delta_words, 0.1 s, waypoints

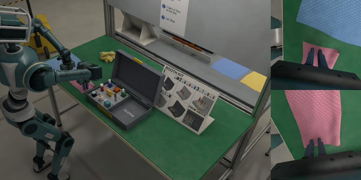R -359 1280 1513, -1 100 0, 71 0 70, 13. L -510 1280 1668, 0 100 0, 70 0 71, 13. Base. Camera 2094, 1 65 76, 100 -1 0

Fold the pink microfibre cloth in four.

R left 4 down 2 near 4 tipaway 0 L left 3 down 2 near 3 tipaway 0 B500500500
